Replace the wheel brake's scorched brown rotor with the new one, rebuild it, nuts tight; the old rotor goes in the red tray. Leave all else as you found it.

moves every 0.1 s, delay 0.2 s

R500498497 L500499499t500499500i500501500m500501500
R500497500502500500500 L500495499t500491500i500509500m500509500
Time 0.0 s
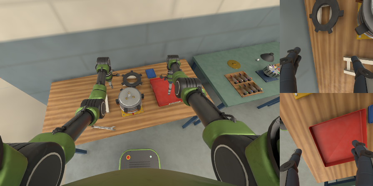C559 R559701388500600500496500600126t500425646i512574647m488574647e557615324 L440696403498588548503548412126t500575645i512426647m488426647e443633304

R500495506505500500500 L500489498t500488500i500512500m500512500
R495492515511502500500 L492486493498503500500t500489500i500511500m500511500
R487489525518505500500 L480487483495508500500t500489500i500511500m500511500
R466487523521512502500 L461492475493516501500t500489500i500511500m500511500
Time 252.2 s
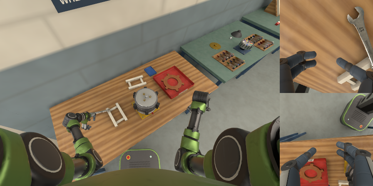C559 R602700338500600500416500446052t500465645i512534646m488534647e557658249 L399740317513599493523503597045t500532629i512469630m488470631e443658244

L492501489501459500500
L494504492501470500500
L497506495501481500500
hold
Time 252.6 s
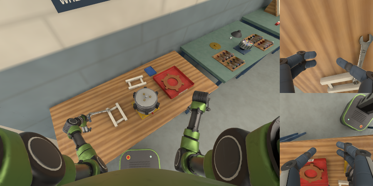C559 R602700338500600500416500445052t500465645i512534646m488534647e557658249 L396740314515599500483503599045t500532629i512469630m488470631e449658238

L499503498
hold
L500500499
hold
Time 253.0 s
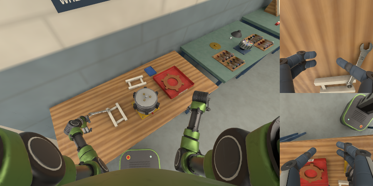C559 R602700338500600500416500445052t500465645i512534646m488534647e557658249 L396742313515599501475502597045t500532629i512469630m488470631e450658238

hold
hold
hold
R501500498
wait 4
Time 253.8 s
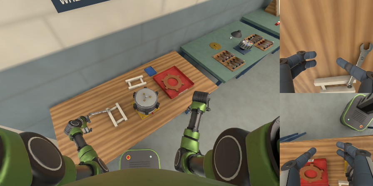C559 R602700338500600500416500446052t500465645i512534646m488534647e557658248 L396742314515599501475502597045t500532629i512469630m488470631e450658238

B503499500
B513496501
B527492501
B540489502
B548487502
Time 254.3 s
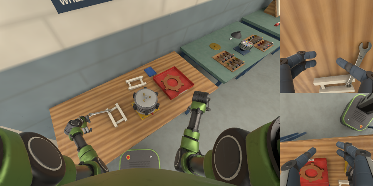C558 R602699340500600501416500446052t500465645i512534646m488534647e557658250 L397741316515599502475501597045t500532629i512469630m488470631e450658239

B551486502
R501501503499500500500 B548486502
R500499497 B540488502
B528491501
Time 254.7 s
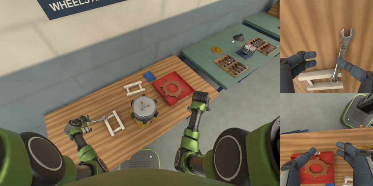C559 R602701337500600500416499445052t500465645i512534646m488534647e556658247 L396742312515599501475503597045t500532629i512469630m488470631e449658236

B514496500
hold
hold
R498498499
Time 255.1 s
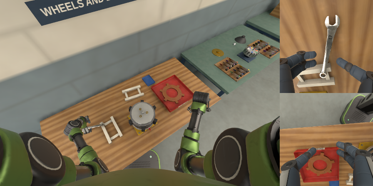C559 R602700336500600500416499445052t500465645i512534646m488534647e556658247 L396741312515599501475502597045t500532629i512469630m488470631e450658236

hold
hold
hold
hold
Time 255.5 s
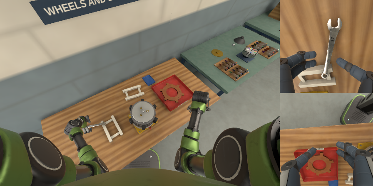C559 R602700338500600500416500445052t500465645i512534646m488534647e557658249 L396742314515599501475502597045t500532629i512469630m488470631e450658238

hold
hold
hold
hold
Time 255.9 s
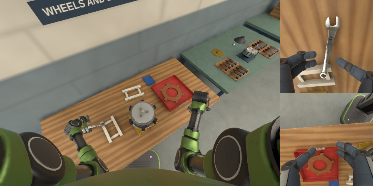C559 R602700338500600500416500445052t500465645i512534646m488534647e557658249 L396742313515599501475502597045t500532629i512469630m488470631e450658237

hold
hold
L501504499
L501509498
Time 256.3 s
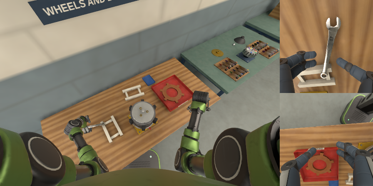C559 R602700338500600500416500445052t500465645i512534646m488534647e557658249 L396742314515599501475502597045t500532629i512469630m488470631e450658238

L501513497
L500514497
L500510498
L500506499
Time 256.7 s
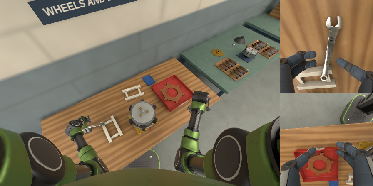C559 R602700338500600500416500445052t500465645i512534646m488534647e557658249 L396746313515599501475502597045t500532629i512469630m488470631e449658238

hold
hold
hold
L500507502500503501500t500496500i500504500m500504500
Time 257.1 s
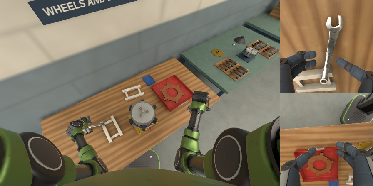C559 R602700338500600500416500445052t500465645i512534646m488534647e557658249 L396747313515599501475502597045t500532629i512469630m488470631e449658239

L499514505500507501500t500495500i500505500m500505500
L499520506500508501500t500495500m500505500
L498521505t500495500i500505500m500505500
L499515502t500495500i500505500m500505500
L499508500t500495500i500505500m500505500
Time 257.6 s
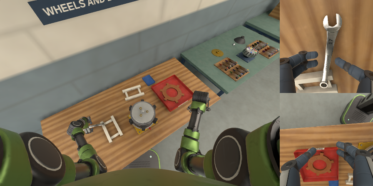C559 R602700338500600500416500445052t500465645i512534646m488534647e557658249 L396751315514599500481502598035t500527629i512474630m488475631e445658242

Lt500495500i500505500m500505500
Lt500495500i500505500m500505500
Lt500495500i500505500m500505500
Lt500495500i500505500m500505500
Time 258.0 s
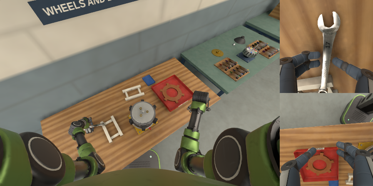C559 R602700338500600500416500445052t500465645i512534646m488534647e557658249 L396754315514599500483502598024t500521629i512480630m488480631e444658243

Lt500495500i500505500m500505500
Lt500501500i500505500m500502500
Lt500499499i500501500m500501499
Lt500496497i500501498m500503498
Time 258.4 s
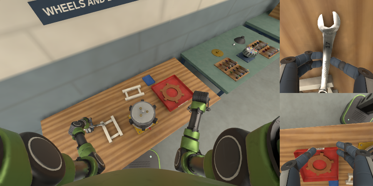C559 R602700338500600500416500445052t500465645i512534646m488534647e557658249 L396754315514599500483502598015t500516630i512484631m488485631e444658243

Lt500493496i500502498m500504498
hold
Lt500495498i500503499m500504498
hold
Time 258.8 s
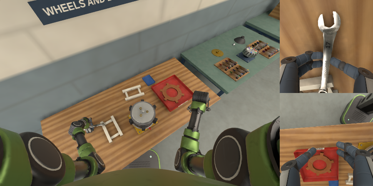C559 R602700338500600500416500445052t500465645i512534646m488534647e557658249 L396754315514599500483502598014t500516628i512484630m488485631e444658243

hold
Lt500491495i500507497m500507496
Lt500486491i500511494m500512494
Lt500484489i500513493m500513493
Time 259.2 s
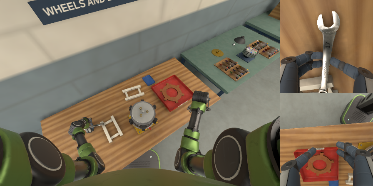C559 R602700338500600500416500445052t500465645i512534646m488534647e557658249 L396754315514599500483502598014t500516629i512484630m488485631e444658243

Lt500485490
Lm500513493
Lt500486491
hold
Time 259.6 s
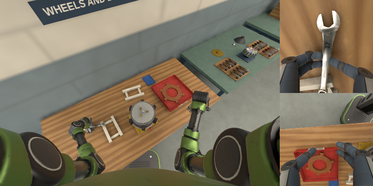C559 R602700338500600500416500445052t500465645i512534646m488534647e557658249 L396754315514599500483502598012t500514627i512485630m488485630e444658243

hold
L500496499
L500493499
L501487499
L501480499
L501466500
L500451500500501500500
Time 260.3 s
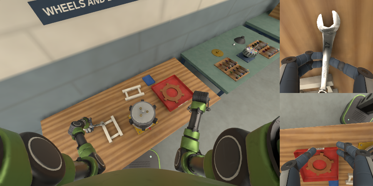C559 R602700338500600500416500445052t500465645i512534646m488534647e557658249 L396752315514599500483502598012t500514627i512485630m488485630e446658241

L501438500
L504431500500502500500
L514430503500506500500
L526434508499512501500
